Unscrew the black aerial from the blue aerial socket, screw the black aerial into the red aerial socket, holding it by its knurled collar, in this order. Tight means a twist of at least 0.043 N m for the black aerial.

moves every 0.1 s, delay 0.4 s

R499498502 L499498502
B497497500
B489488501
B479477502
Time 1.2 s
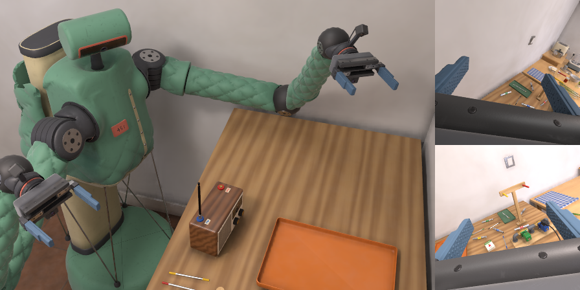C540 R425694414578507437437505422110e334803431 L594665497530507405405493470110e562758627

B470468503
B463461504
B460457504
B460457504
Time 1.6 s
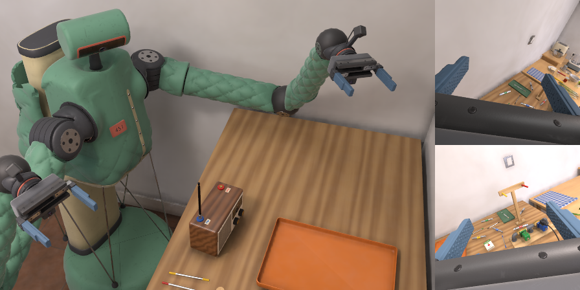C540 R422694413578507438437504422110e331804431 L591666496530507405405492470110e559758626

L503501502 B465463503
R504498503 B472471502
B482480501
hold
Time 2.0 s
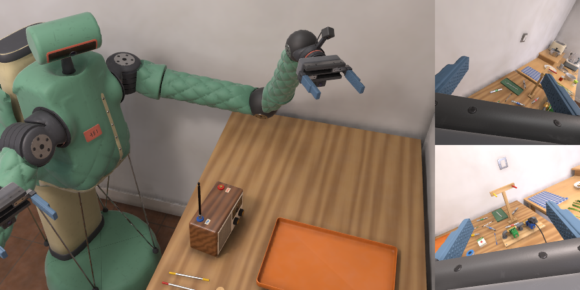C540 R401694406578507438438505422110e314804424 L569664491531507405405493469110e539758621

hold
hold
hold
hold
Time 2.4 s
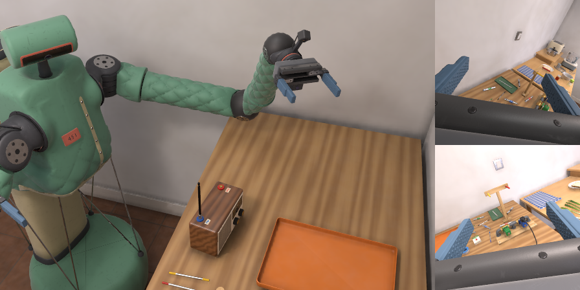C540 R389694402579507439439505421110e299803418 L556664488531507405406493468110e523758618

hold
hold
hold
hold
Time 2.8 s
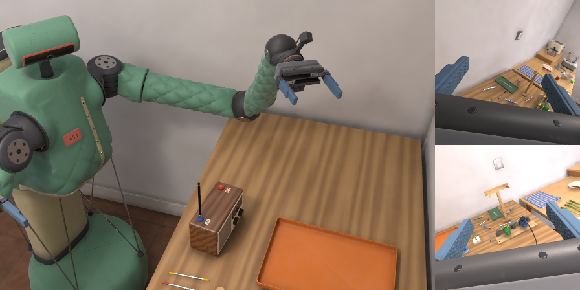C540 R390694402579507439439504421110e298803418 L557665488531507405406493468110e522758617

hold
R513499509506495499500
R530501517513490499500
R545502526520487499500
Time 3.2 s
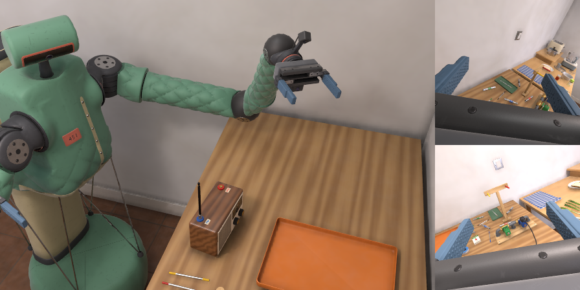C540 R389694402579507439439505421110e298803418 L557665488531507405405493468110e522758617

R554504533523484500500
R557505539524483502500
R555505541522484504500
R546504538518487506500
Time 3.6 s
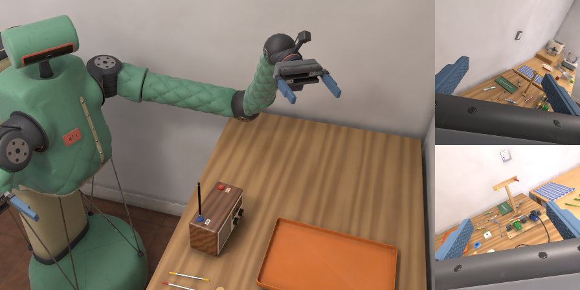C540 R397694406584513447446515417110e300800416 L557665488531507405406493468110e522758617

R541505537515488507500
R534504533513490507500e500455489
R529504529510492506500e504463491
R524503526508494506500e512471492
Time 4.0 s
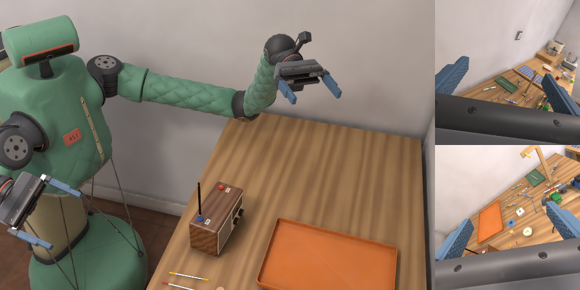C540 R421697421592530474463541417110e302784408 L557665488531507405406493468110e522758617

R522504524507495506500e526487492
R522503524507495507500
R525505528507495508500
R528505532507496510500
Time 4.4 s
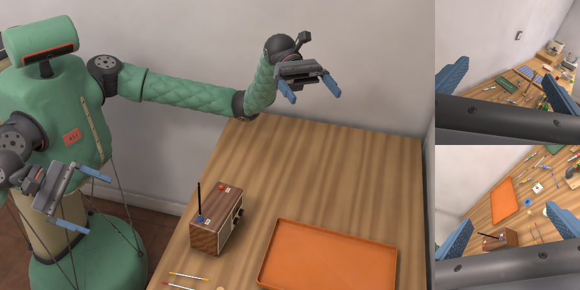C540 R434700433590542491468551420110e302765403 L557665488531507405406493468110e522758617

R530506536506496512500
R532508541505498515500
R536511545505500519500
R538513547503504522500
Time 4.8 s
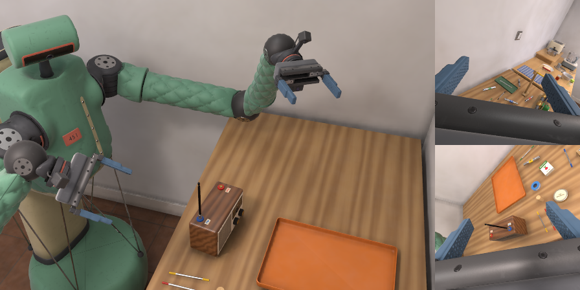C540 R444702443585552501467556424110e317761400 L557665488531507405406493468110e522758617

R537514546500508523500
R535515543497513523500
R533516538494518523500
R527514528492519519500e549456518 Le499503497
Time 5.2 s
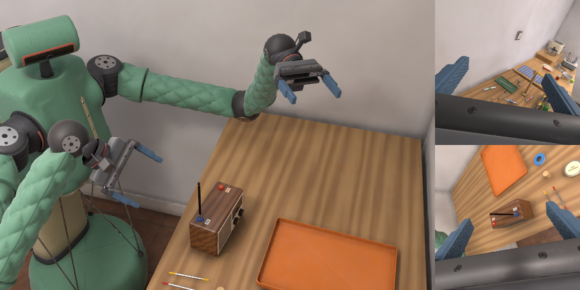C540 R459707460570571507455552428110e349758399 L557665488531507405406493468110e522758617

R521511519492519514500e522441511
R516508511492519511500e507434508
R515509509491521510500e508431513
R515509507490523508500e510433518
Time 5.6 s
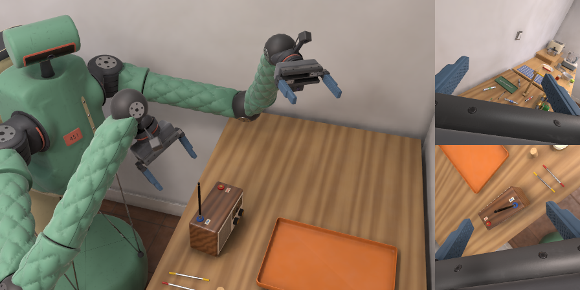C540 R474714477543590491427529438110e383745407 L557665488531507405405493468110e522758617

R513508505491521506500e510443519
R510506502492518504500e510456518
R505503501495511502500e508476512
Re505492506
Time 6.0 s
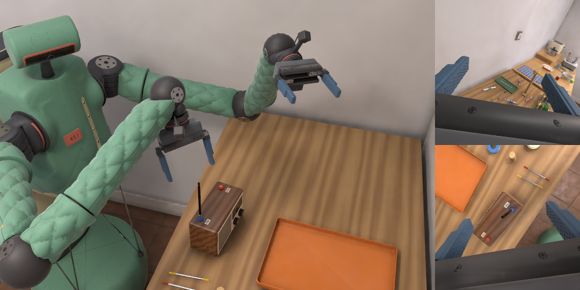C540 R481719481521593469409508460110e390717412 L557665488531507405406493468110e522758617

hold
hold
hold
hold
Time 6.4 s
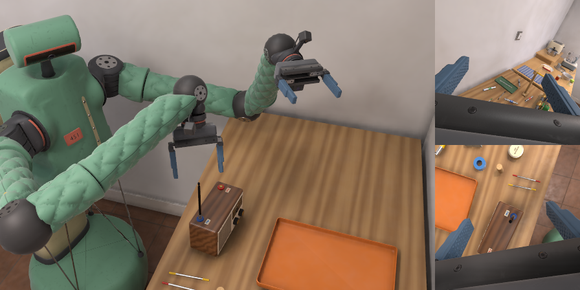C540 R485722482508590457402500481110e393697419 L557665488531507405405493468110e522758617

R499498502
R498497502
hold
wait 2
R500510505500503500460e504497503
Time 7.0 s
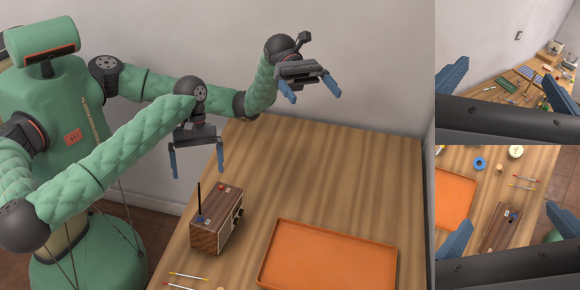C540 R485722482509590457402500480110e392697419 L557665488531507405406493468110e522758617

R500522507500506500460e504491506
R500532507499508500460e503487507
R499537504500509500460e501484507
R499541502500509500461e502483508
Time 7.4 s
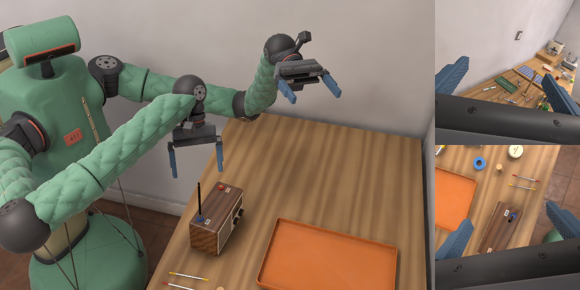C540 R485722482509590457402500481110e392697419 L557665488531507405406493468110e522758617

R498540500500509500500e503483510
R498541501500510500500e506483512
R499539501500510500500e511493510
R499541501500509500500e515508504
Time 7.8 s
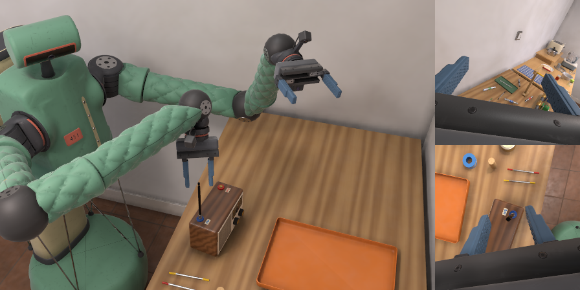C540 R485736484503590456400500492043e392690421 L557665488531507405406493468110e522758617

R499539501501509500500e517519500
R499530501501507500500
R498519501500505500500
R498509501
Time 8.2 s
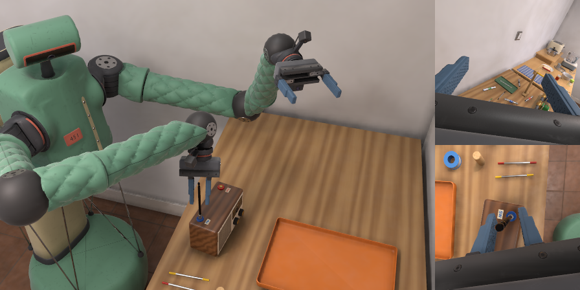C540 R485754484497589455400500507033e393682426 L557665488531507405405493468110e522758617

hold
hold
hold
hold
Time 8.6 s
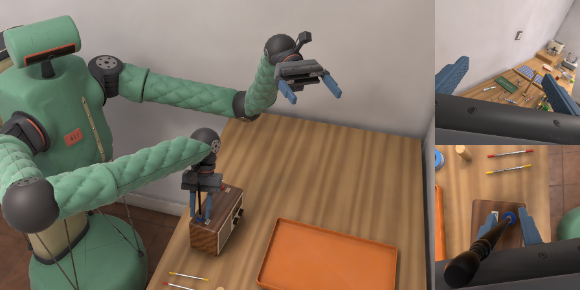C540 R484766484493590456401499516033e397688425 L557665488531507405405493468110e522758617

hold
hold
R499498500
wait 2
R499499500
hold
R499499501500500499467
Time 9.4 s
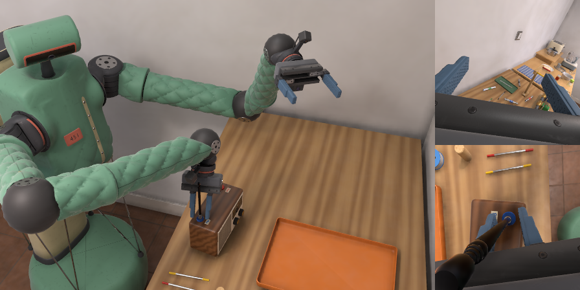C540 R484766484493590456401500516033e397688425 L557665488531507405406493468110e522758617

R499499501
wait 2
R499499500500495500500
R499499500500487500500
R500499500500478500500
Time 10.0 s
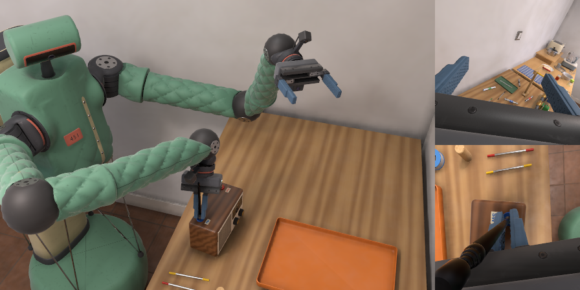C540 R484766484493590456401500516009e397688425 L557665488531507405406493468110e522758617

R500499500500468500500e488507490
R500499501500463500500
R500499501500461500500
R500499501500461500500e477513484
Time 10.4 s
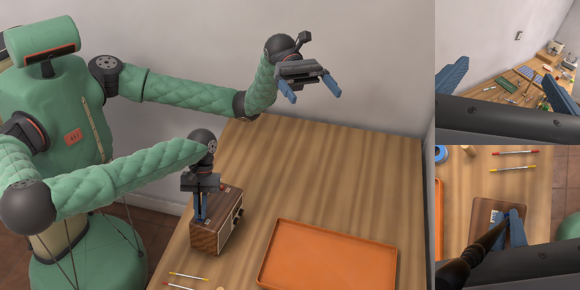C540 R485766484499590456400500503008e396688424 L557665488531507405405493468110e522758617

R500499501500461500500
R500499501500461500500
R500499502500462500500e475516485
R500499502500461500500
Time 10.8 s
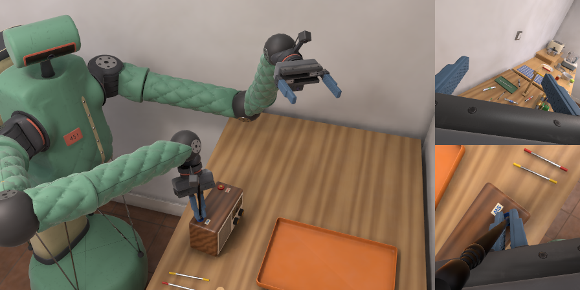C540 R485766484521590461412501453008e387691419 L557665488531507405405493468110e522758617

R499499502500461500500
R499499502499460500500
R499499502499460500500e481519489
R499499502500461500500
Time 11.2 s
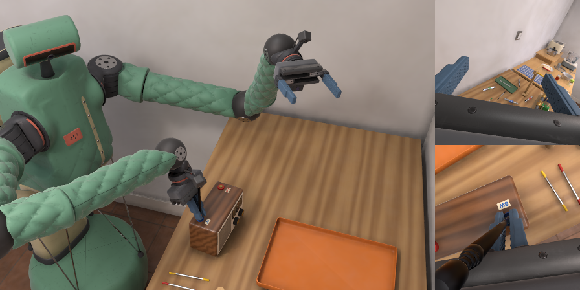C540 R486766485538590478450501414008e375696412 L557665488531507405405493468110e522758617

R499499502500461500500
R498499502499462500500e495519494
R498499502499461500500
R498499502500461500500
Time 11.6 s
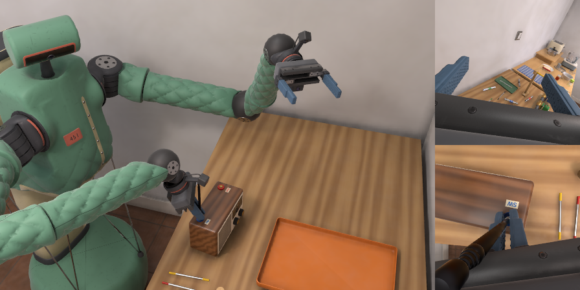C540 R486766485544590503505501400008e365703406 L557665488531507405405493468110e522758617

R498499502500461500500e511518499
R498499501499460500500
R498499501499461500500
R498499501500460500500
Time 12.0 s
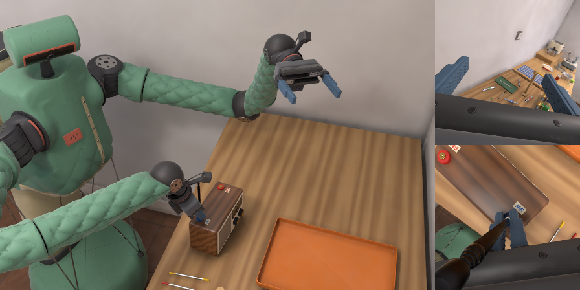C540 R486766486536590525556500417008e360710403 L557665488531507405406493468110e522758617

R498499501500460500500e528513505
R498500501500461500500
R498500502500461499500
R498500502500460499500e534508510
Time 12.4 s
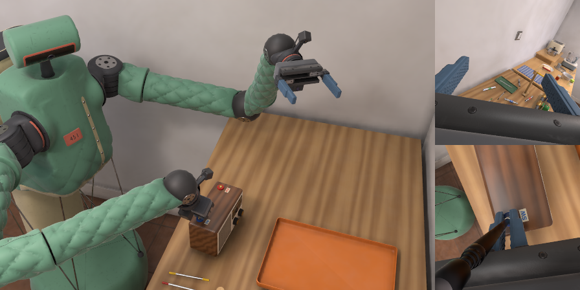C540 R485766486518590540591500459008e364716403 L557665488531507405406493468110e522758617

R499500501500460500500
R499500501500461500500
R499500501500461499500
R499500501500460499500e534505514
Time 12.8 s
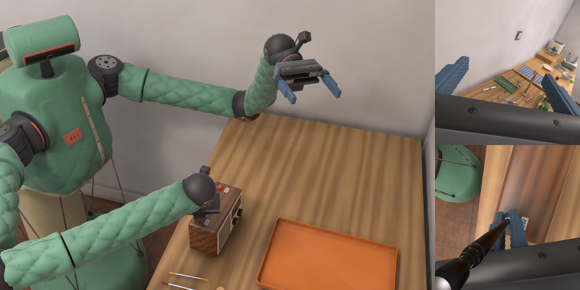C540 R484766486494590544599500514008e373720405 L557665488531507405406493468110e522758617

R500500502500461499500
R500500502500461499500e530498515
R500500502500461499500e527482517
R500500502500464500500e522468518
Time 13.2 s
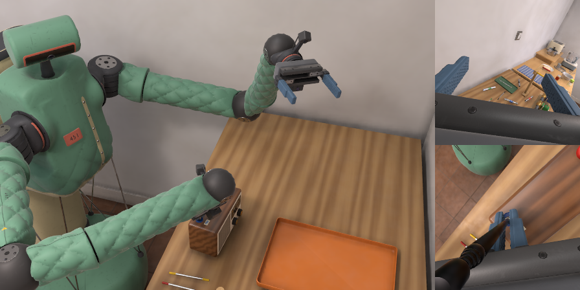C540 R483766486471590533576501565008e385722409 L557665488531507405405493468110e522758617

R500500502500471500500e516464517
R501500502501481499500e512475513
hold
hold
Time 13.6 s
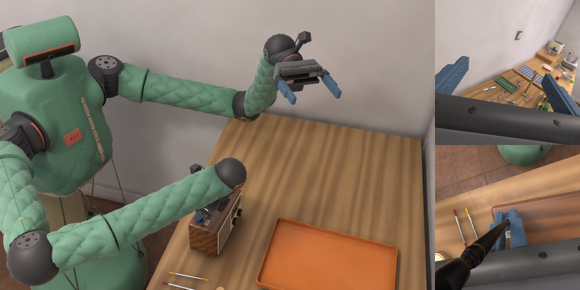C540 R483766485458590513530501595008e395718414 L557665487531507405405493468110e522758617

hold
R501500503500500500516
hold
hold
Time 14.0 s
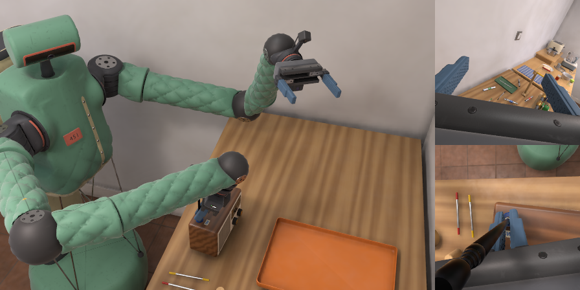C540 R483766485456590503508500600008e398706419 L557665488531507405405493468110e522758617

R499498502500500499500
R498497502500506499500
R498498502500517499500
R499499501500530500500e491504494
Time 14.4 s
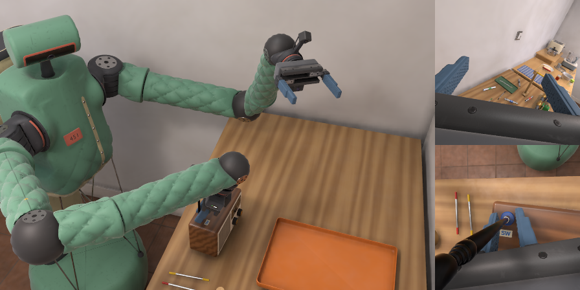C540 R483766485455589503508500600024e399706419 L557665488531507405406493468110e522758617

R500499501500542500500
R501498502500548500500e477502488
R500498502501551500500
R501498503500552499500e469501486
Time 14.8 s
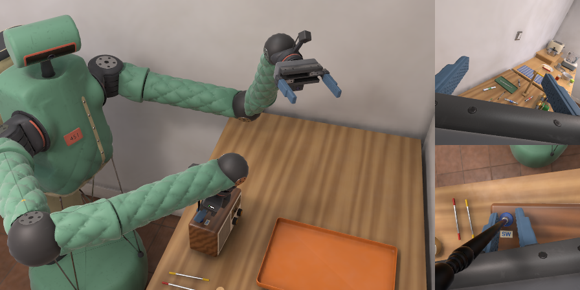C540 R483766486458590510524500597024e397706418 L557665488531507405405493468110e522757617

R501499502500552499500e467498487
R501498502500551500500
R502498501501551500500e469492492
R502498501500551500500
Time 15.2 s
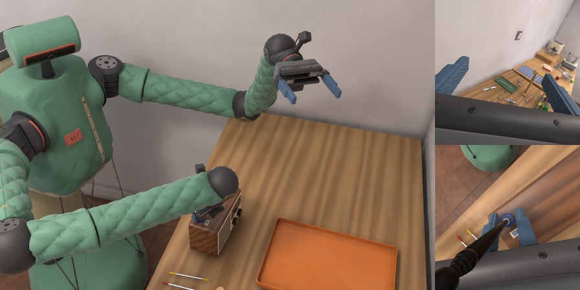C540 R484766486473590535580501560024e386706413 L557665488531507405405493468110e522758617

R502498500500550500500
R502498500500548499500e480479502
R501498500500545499500
R501498500500541500500
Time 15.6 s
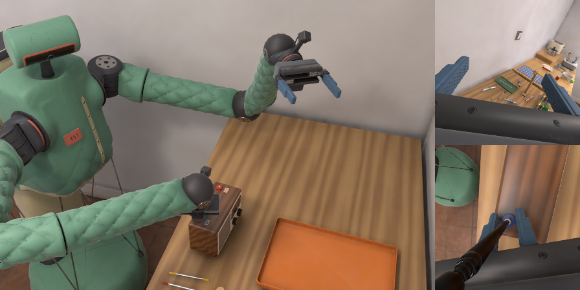C540 R485766486504590544600501490024e371703408 L557665488531507405405493468110e522758617

R501499500500540500500e501469513
R501498500500539500500
R500497500499539500500
R499499499499539500500e517466522
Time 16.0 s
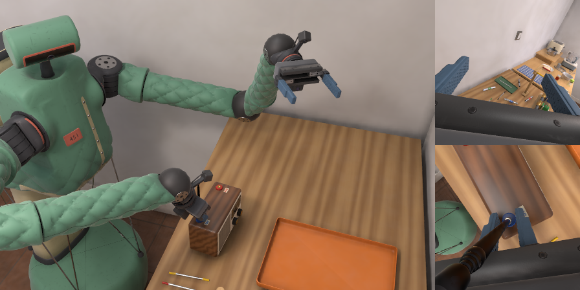C540 R485766486530590532572500430024e360693408 L557665488531507405405493468110e522758617

R499499499500539500500e521479517
R499499499500541500500e525506503
R499499499500543501500e531525495
R499499498500546500500
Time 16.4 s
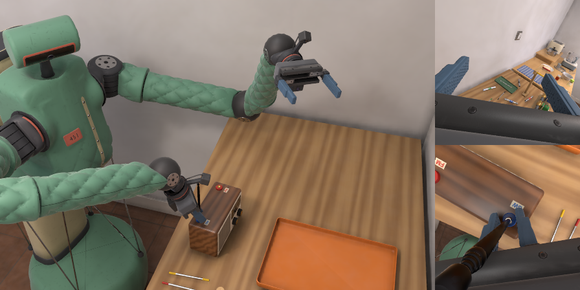C540 R486766485543590511524500403024e359679415 L557665488531507405405493468110e522758617

R499499498500548500500
R498497500499551500500
R498497501499552500500e545483529
R497498501500552500500
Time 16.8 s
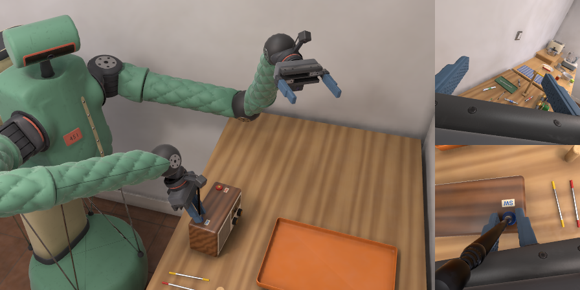C540 R485766484541590485465501406024e367677418 L557665488531507405406493468110e522758617

R497499500500552501500e541489529
R497499499500547501500
R498498500499536500500
R497498501500523500500
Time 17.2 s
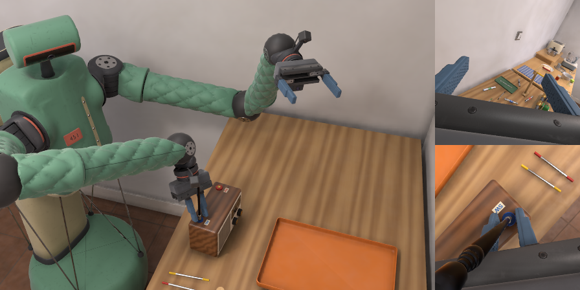C540 R485766483522590462412501452024e381671426 L557665488531507405406493468110e522758617

R498498501500511500500
hold
R499499500
hold
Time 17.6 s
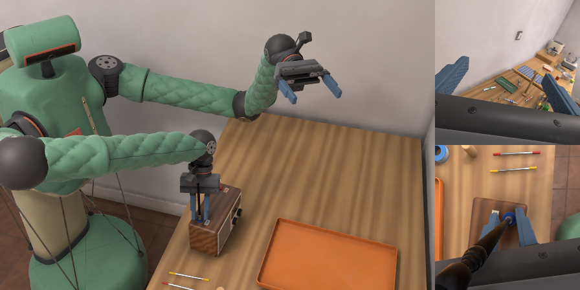C540 R484766483496590456400501510024e393667436 L557665488531507405405493468110e522758617

R499499500500500500475
hold
hold
hold
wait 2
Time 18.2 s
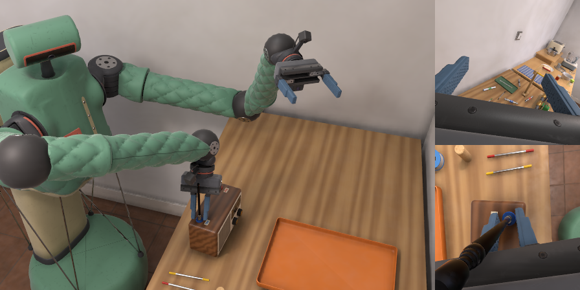C540 R484766483493590457401500516024e395667437 L557665488531507405406493468110e522758617

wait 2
R499499501500496500500
R499499501500488500500
R500499501500479500500e496505494
R500499501500470500500
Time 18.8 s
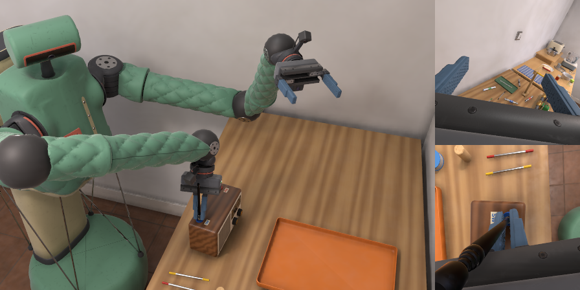C540 R484766483493590457401500516009e394667437 L557665488531507405406493468110e522758617

R500499501500465500500
R500499501500462500500e481513480
R500499501500461500500
R500499501500461500500e477517478
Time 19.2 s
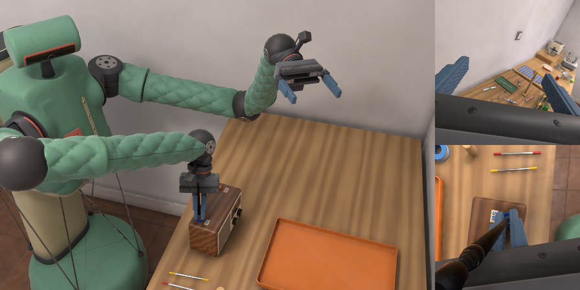C540 R484766483500590456400500500008e392667435 L557665488531507405405493468110e522758617

R500499502500460500500
R500499502500460500500
R499499502500461500500e476523479
R499499502500461500500
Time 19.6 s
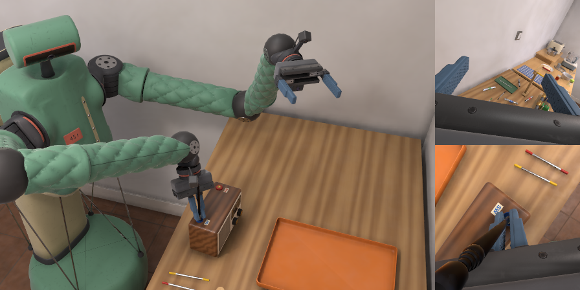C540 R485766483522590462414500450008e383670428 L557665488531507405405493468110e522758617

R499499502500462500500
R499499502500461500500e482525483
R499499502499461500500
R499499502499461500500
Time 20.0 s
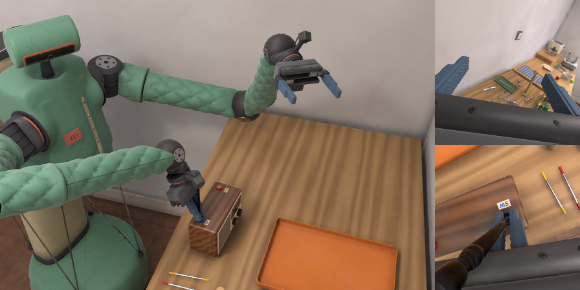C540 R485766484539590480455500411008e371678418 L557665488531507405405493468110e522758617

R499499501500461500500
R499499501500461500500e500527490
R498499501500461500500
R499499501499462500500
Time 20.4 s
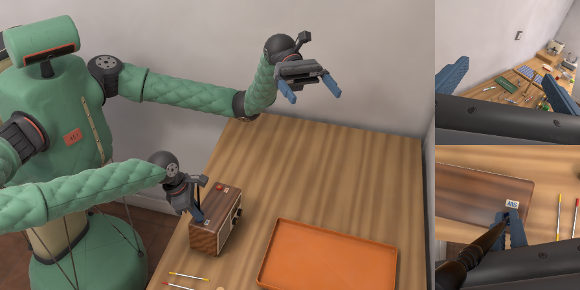C540 R485766485544590504508500400008e361687411 L557665488531507405405493468110e522758617

R499499501499461500500
R499499501500461500500e520522498
R499499501500461500500
R499499502500461500500
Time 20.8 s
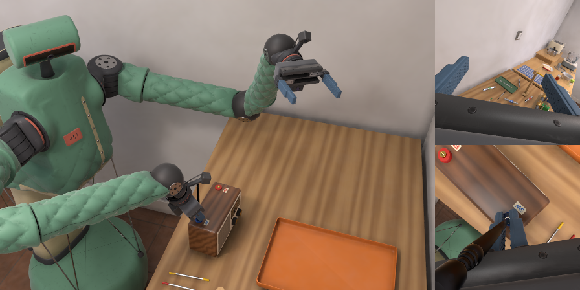C540 R485766485535590527560501420008e358697406 L557665488531507405406493468110e522758617

R499499502500461499500e532515505
R499499502500461499500
R499499502500461500500
R499499502500461500500e536509510
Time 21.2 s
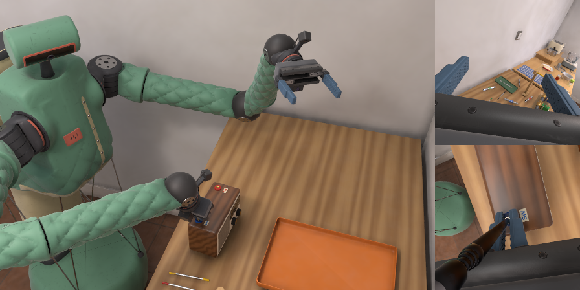C540 R484766485516590541593501464008e363706405 L557665488531507405406493468110e522758617

R499499502500461499500
R499499503500461499500
R499499503500461500500e535506513
R499499503500461500500
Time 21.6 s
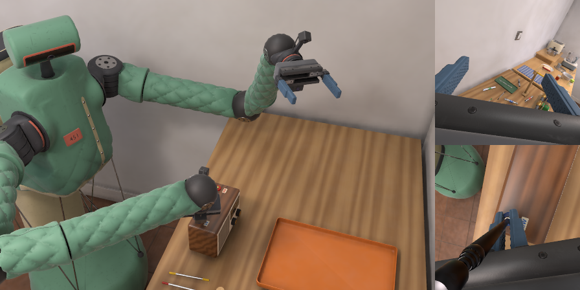C540 R484766485491590543598501519008e374710407 L557665488531507405406493468110e522758617

R500499503501461500500e532505514
R500499502501462500500
R500499503500463500500e526498514
R500499503500470500500e521486515
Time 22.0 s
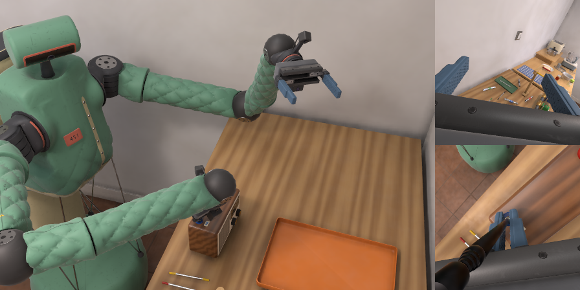C540 R483766484470590532573500568008e386711411 L557665488531507405405493468110e522758617

R501499503501479500500e515486512
hold
hold
R500499503500500500500
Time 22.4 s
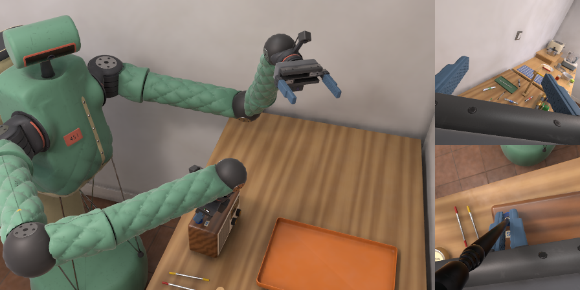C540 R483766484458590511527501596008e395711416 L557665488531507405405493468110e522758617

hold
R501499503500500500516
hold
hold
R500499503
